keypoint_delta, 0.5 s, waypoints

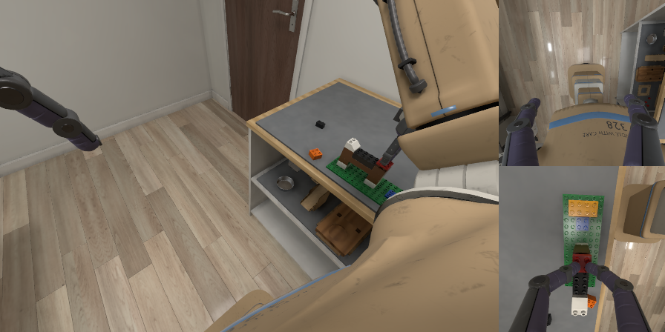R 365 388 375, -1 100 0, -78 0 -63, 7, tips 0 -10 145, 0 13 146. L -198 112 88, 0 100 0, 79 0 62, 126, tips 0 75 146, 0 -74 147. Base. Head -38 48. Camera 511, 0 74 67, 100 0 0

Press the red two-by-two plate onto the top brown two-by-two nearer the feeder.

R500506499496499498506499506t500512494i500481491 L500500500 B500500500
